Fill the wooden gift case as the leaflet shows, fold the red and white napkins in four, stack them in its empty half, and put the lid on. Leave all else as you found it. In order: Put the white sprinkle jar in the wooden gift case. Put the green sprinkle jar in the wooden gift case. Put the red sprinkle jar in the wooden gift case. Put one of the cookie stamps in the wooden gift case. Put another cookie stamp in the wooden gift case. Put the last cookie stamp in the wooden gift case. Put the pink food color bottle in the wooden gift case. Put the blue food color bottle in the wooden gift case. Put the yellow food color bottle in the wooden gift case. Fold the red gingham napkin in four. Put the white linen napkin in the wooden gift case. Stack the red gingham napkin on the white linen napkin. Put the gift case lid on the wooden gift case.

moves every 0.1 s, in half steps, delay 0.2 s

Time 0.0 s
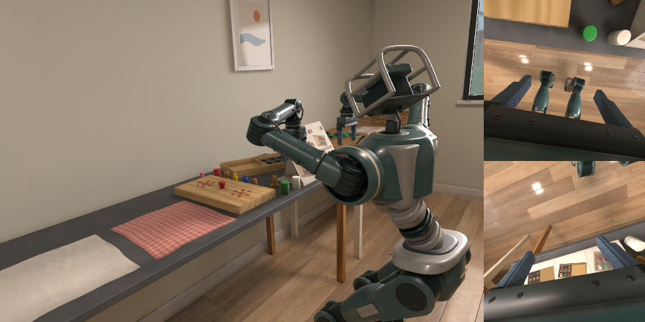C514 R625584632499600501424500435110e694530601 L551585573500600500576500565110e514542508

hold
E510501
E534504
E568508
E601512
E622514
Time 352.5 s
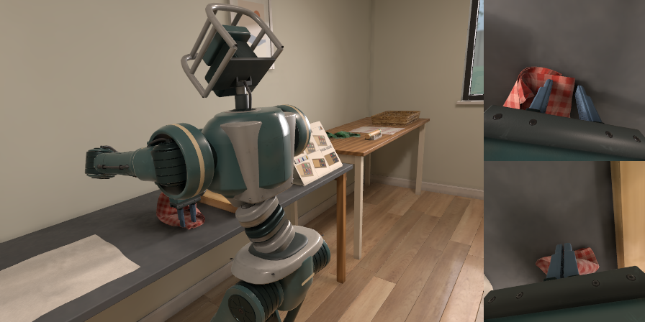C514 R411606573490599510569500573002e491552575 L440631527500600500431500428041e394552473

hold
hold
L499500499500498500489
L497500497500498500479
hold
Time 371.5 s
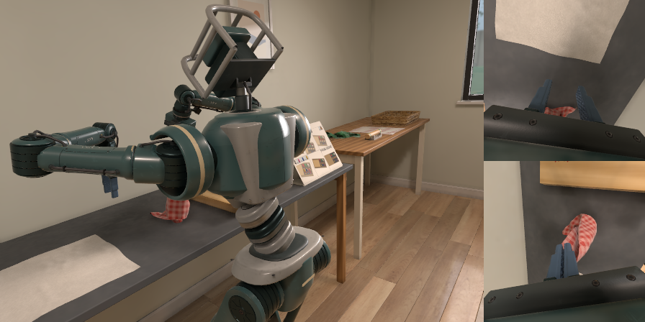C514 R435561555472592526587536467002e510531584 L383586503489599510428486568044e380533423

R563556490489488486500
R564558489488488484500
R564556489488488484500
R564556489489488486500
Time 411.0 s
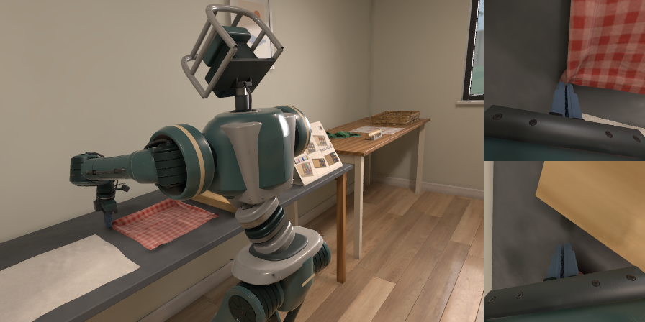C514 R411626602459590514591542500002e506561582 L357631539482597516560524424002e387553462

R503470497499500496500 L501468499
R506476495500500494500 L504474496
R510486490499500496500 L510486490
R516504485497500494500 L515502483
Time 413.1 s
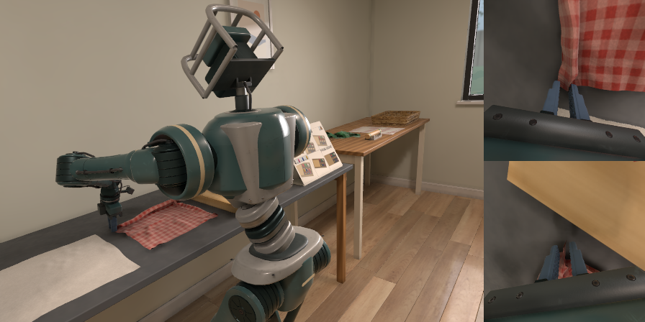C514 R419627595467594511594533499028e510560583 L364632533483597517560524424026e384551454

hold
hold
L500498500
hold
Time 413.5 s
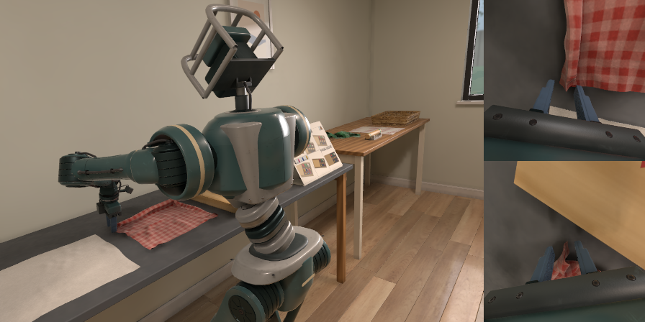C514 R418626596467594511594533499036e509560583 L363632534483597517560524424036e384551455

hold
hold
hold
R500484500502496496503 L500482500499502501503
R500468500504490493506 L499464499497504500507
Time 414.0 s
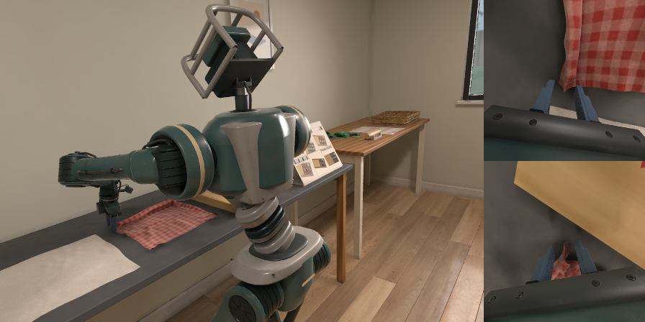C514 R418626596467594511594533499036e509559583 L363631534483597517560524424036e384551455

R500452500507486490500 L499444499496508498500
R503446497507486487500 L499438499496508498500
R500452497506488489500 L500446500497508500500
R501468499504492493500 L499462499497506500500
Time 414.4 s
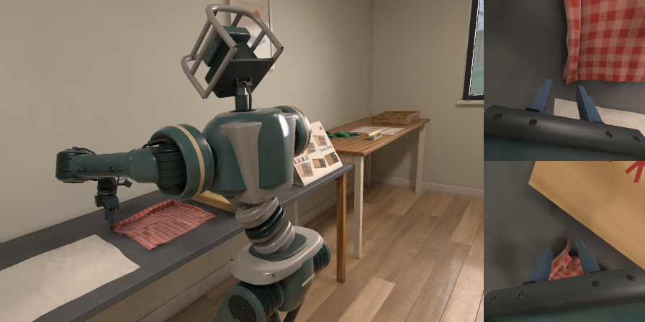C514 R418618596473595512596526509042e507554583 L363621533484598515557522421043e384546454

R501484501502496496500 L499482499
hold
hold
hold
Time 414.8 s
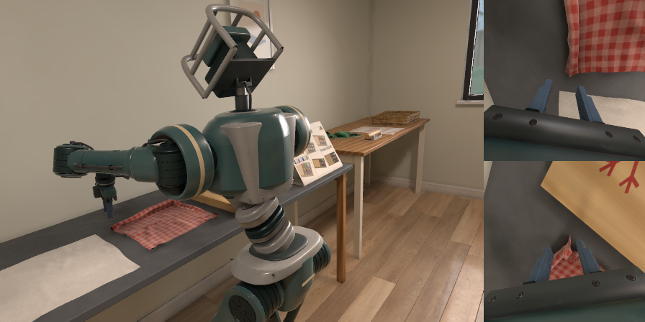C514 R418613596476596513597523513042e506552583 L363616533484598514555521419043e383543453

R506502486500496497500 L505500509499508501500
R512502472500492494500 L511500517498518504500
R518500461502488493500 L518498525497526506500
R523500454500486492500 L520498527496530507500
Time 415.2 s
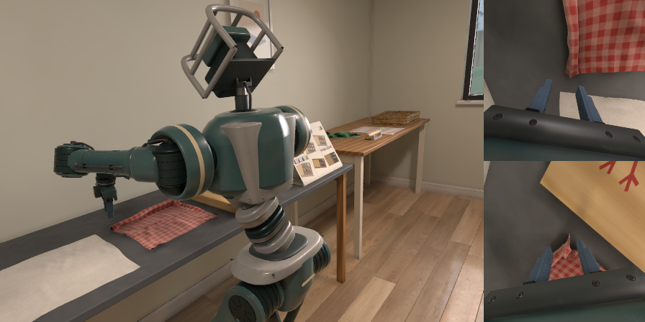C514 R419613593477597512597521516042e506552583 L364616535484598515550521416043e384544455

R524502450500484492500 L522498529496532507500
R524502450499484490500e506488503 L522498529496532507500
R526500448499484490500 L520498530497532508500e512492527
R524500450499484490500 L522498532497532508500
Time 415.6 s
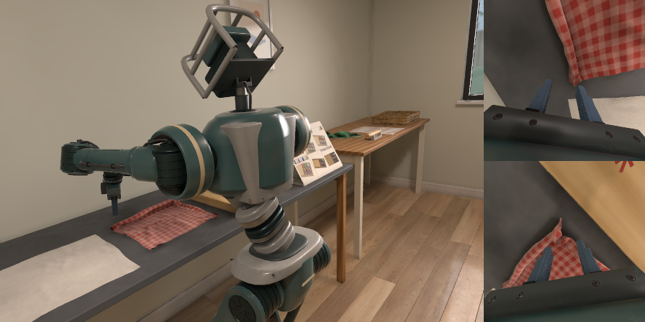C514 R424614583482598511595515526042e508550584 L368616541483597515528520406043e386544460

R525502451499484490500 L522498532497534508500
R523502451499486490500 L520500530496534507500
R523502448500486492500 L522500532496534507500
R521504447500484492500 L522500532496532507500
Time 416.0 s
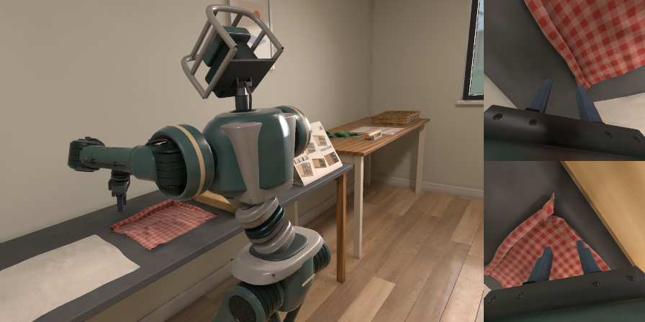C514 R429614572488599508593508537042e508549584 L373616547481597517503518402043e389543465

R520506445497482491500 L524502535497532508500
R516508441497482491500 L526504536497532508500
R515514437497480494500 L529506539495532510500
R515518434497480494500 L529508542495532510500
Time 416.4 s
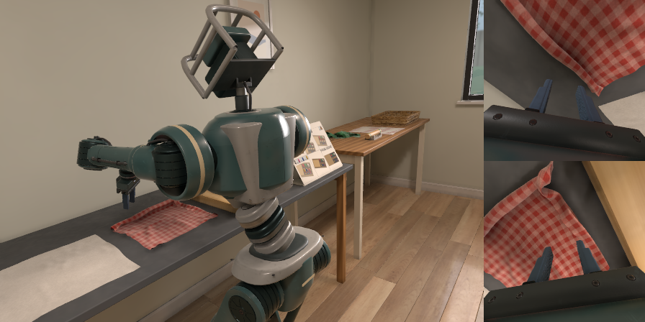C514 R433615561493600507588503548042e507549584 L378616555479596519479515403043e392544471

R515518434496480496500 L531510545495532510500
R510518432496478496500 L531510545495532510500
R510520432496478496500 L533510543495532510500
R510520432497478494500 L531512542495532510500
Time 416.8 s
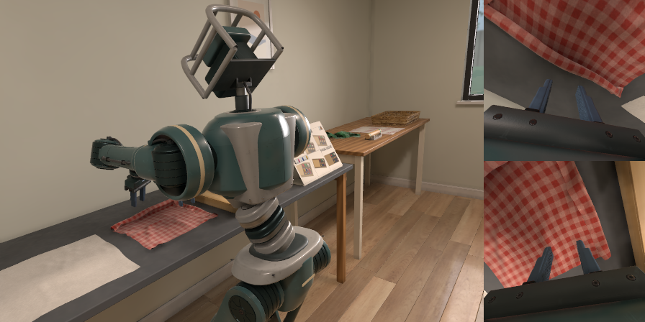C514 R436618547495600504579501561042e503551582 L384618564477595521456509411043e399546479

R510518438497480494500 L527512540495530510500
R510516444496482496500 L524510537497526508500
R507512455497486497500 L519506529497520506500
R505510468497490497500 L515504522498516504500
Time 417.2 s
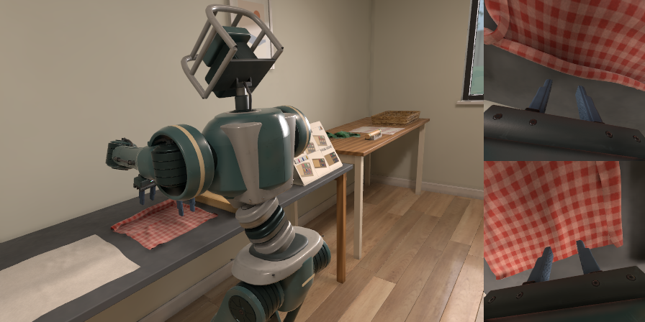C514 R438622533499600501569500572042e497554578 L390620572476594523437502422043e406549487

R502506482 L508502512
hold
L500500500500500500500
hold
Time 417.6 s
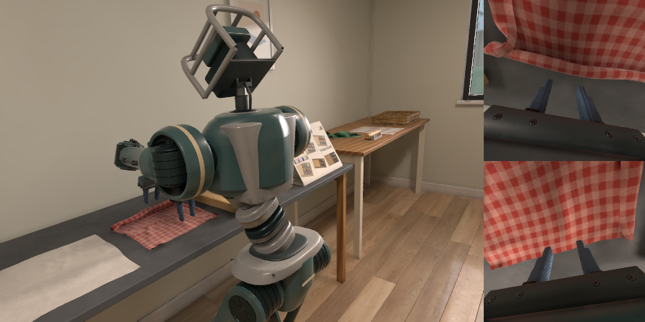C514 R439624529500600500566500575042e495556577 L392621575475594524431500427043e409551489

hold
R500504500
R501510499
R503514497
R503516497
R503518497
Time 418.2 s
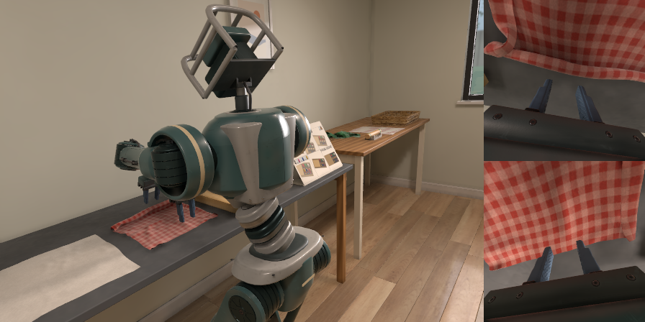C514 R439626529500600500566500575042e495556577 L392621575475594524431500427043e409551489

R501520499
R501520499
R501520499e499504499
R501518499
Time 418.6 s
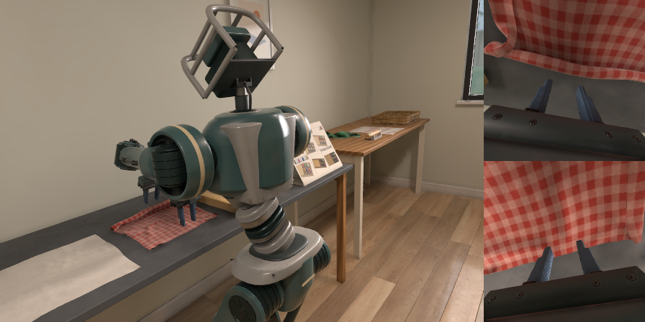C514 R440630528500600500566500575042e495559576 L392621575475594524432500427043e409551489

R500516500501500501500
R500514500
R500510500
hold
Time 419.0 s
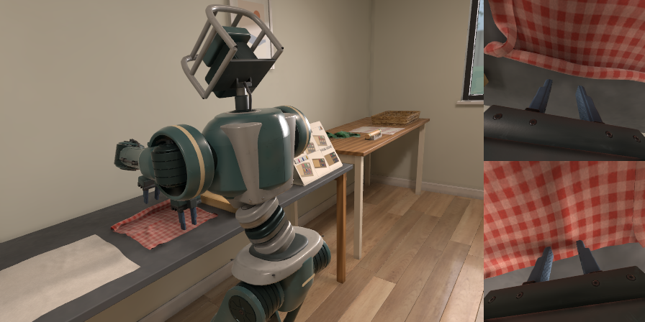C514 R440633528500600501566500575042e494560576 L392621575475594524432500427043e409551489

hold
hold
hold
R500502500500500500497
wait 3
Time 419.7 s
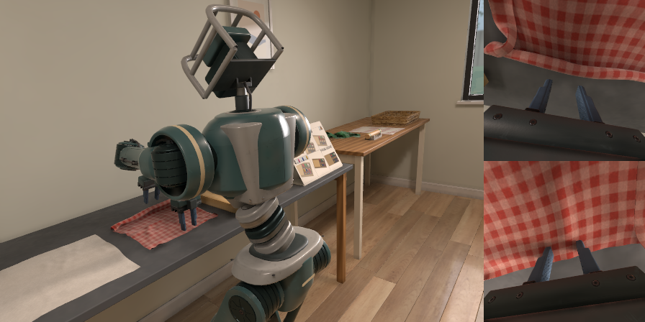C514 R440633528500600501566500575039e494560576 L392621575475594524432500427043e409551489

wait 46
R500502500500500500495
hold
hold
hold
hold
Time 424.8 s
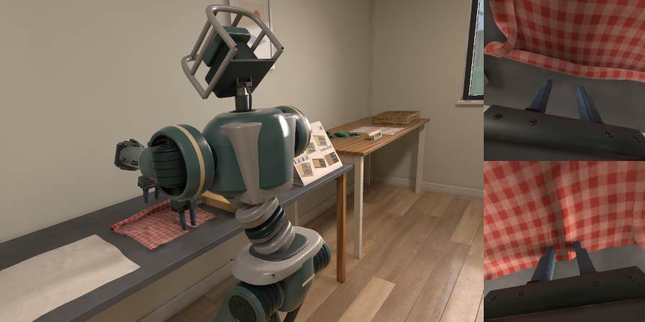C514 R440633528500600501566500575034e494560576 L392621575475594524432500427043e409551489

hold
hold
hold
hold
hold
hold
hold
hold
hold
hold
hold
hold
hold
hold
hold
hold
hold
hold
hold
hold
hold
hold
hold
hold
hold
hold
hold
hold
hold
hold
hold
hold
hold
hold
hold
hold
hold
hold
hold
hold
hold
hold
hold
hold
hold
R500502500500500500495
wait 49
R501502501499500499495
hold
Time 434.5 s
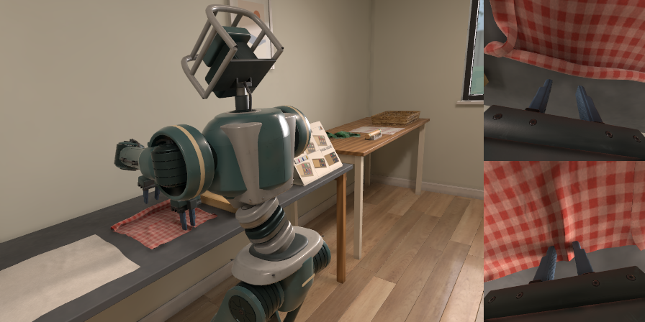C514 R440633528499600501566500575030e494560576 L392621575475594524432500427043e409551489

hold
R501502499
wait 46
R500502500500500500495
hold
hold
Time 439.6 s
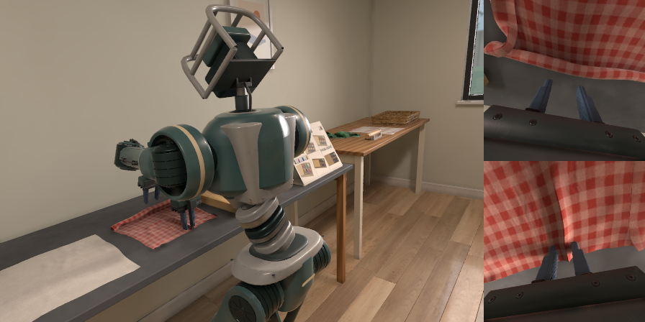C514 R440633528500600500566500575025e494560576 L392621575475594524432500427043e409551489

hold
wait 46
R501502499500500500495
hold
hold
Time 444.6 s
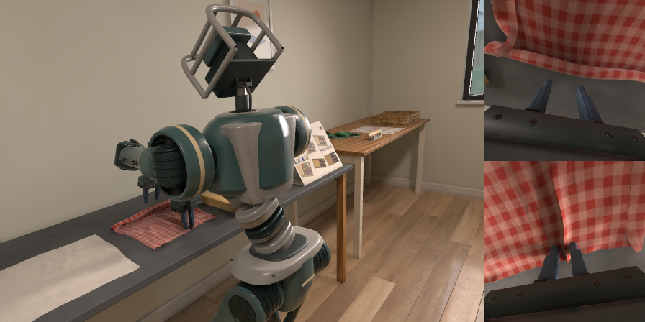C514 R440633528500600501566500575015e494560576 L392621575475594524432500427043e409551489

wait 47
R500502500500500500495
hold
hold
hold
R500502500500500500497
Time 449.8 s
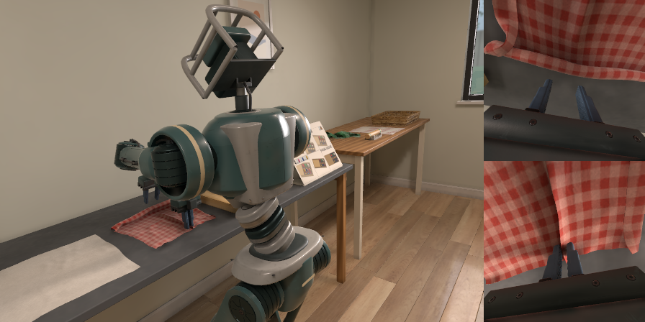C514 R440633528500600501566500575010e494560576 L392621575475594524432500427043e409551489

hold
R500502500500500500495
hold
hold
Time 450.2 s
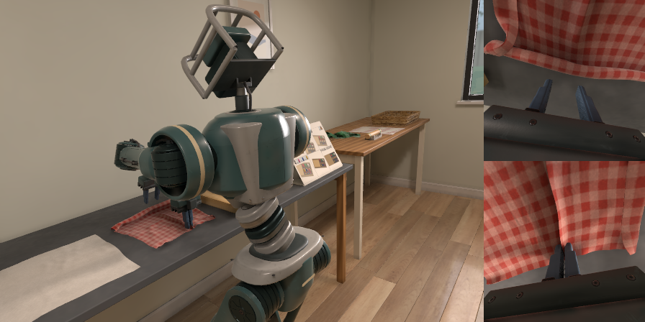C514 R440633528500600501566500575002e494560576 L392621575475594524432500427043e409551489

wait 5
R507498493499500499500 L504500499
R516496485 L509502495497500500500
R523492478497500500500 L510500490496500498500
R528492474 L513500488496500496500
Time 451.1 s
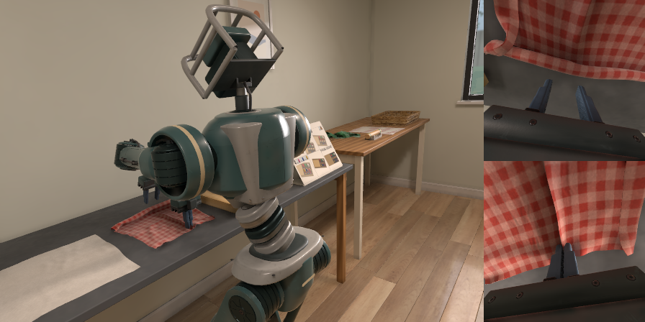C514 R441633527500600500566500575002e494560576 L393621575475594523431500427043e409550489

R529496473 L512500486496500496500
R531500471 L512502489496500496500
R530500474499502499500 L512502489496500496500
R531500471 L513502488495500494500
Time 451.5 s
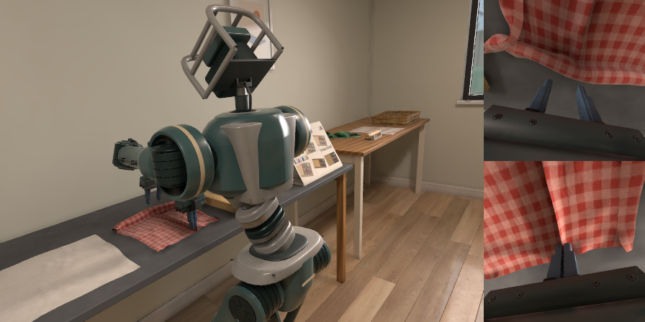C514 R446632522500600499566501575002e495560576 L395621572478595520431499427043e408550488

R529500473500502500500 L510502488495500494500
R529500473501502499500 L510502488495500494500
R529500473 L510502488496500496500
R526500475500502500500e493500496 L512502489496500496500
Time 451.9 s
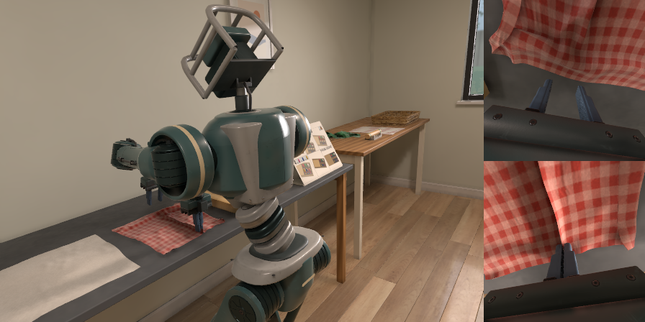C514 R453632516500600499567501574002e495562576 L398621570481597517431500427043e407550487

R520500481 L507502493
R515498486500502500500 L506502495497500497500
R507500493
R503500497
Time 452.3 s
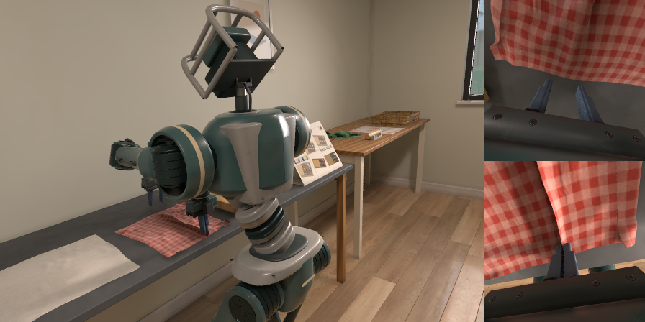C514 R458632511500600500568500573002e494562575 L400622568484598515431500427043e406549487

hold
hold
hold
L500504497
L500508494499500499500
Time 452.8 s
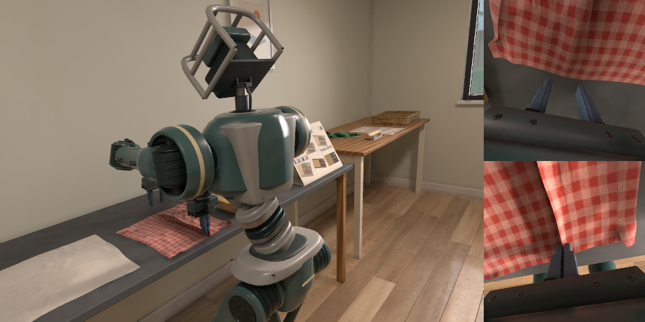C514 R458632511500600500569500573002e494562575 L400622568485598514431500427043e406550487

L499512493497500497500
L497514491
L499516490497500497500
L500518489
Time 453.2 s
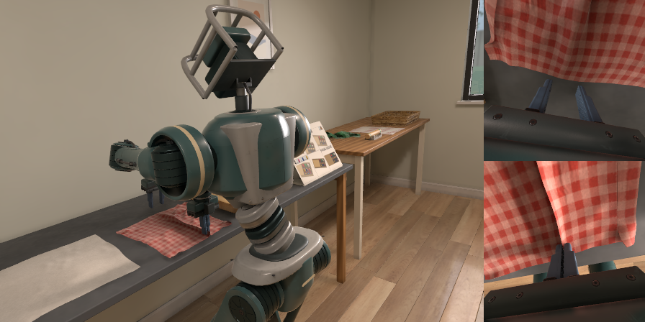C514 R458632511500600500569500573002e494562575 L400624566486598513431500427043e406551486

L500518492499498496500
L499516490499498496500
L499516490497500497500
L499516490497500497500
